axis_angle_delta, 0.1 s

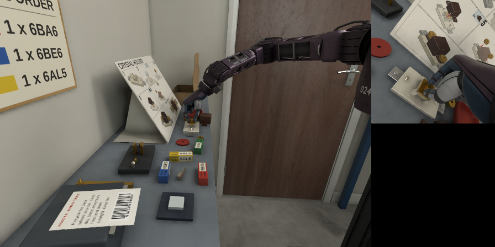R 545 -259 44, 0 0 -100, 100 -1 0, 2, tips 13 29 104, 13 50 105, 5 37 60, -8 34 53, -18 33 48. Base. Camera 511 456 310, 7 -93 -37, -100 -8 0

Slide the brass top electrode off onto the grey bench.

position: 0.0 0.1 0.4; rotation: 0.01 -0.14 -0.99 0.1; gripper: 0.0; thumb: 0.1 1.3 -0.4; index: 0.2 -1.1 -0.4; middle: 0.0 0.0 -0.2; ring: 0.0 0.0 -0.1; little: 0.0 0.0 -0.2
base: 0.0 0.0 0.0
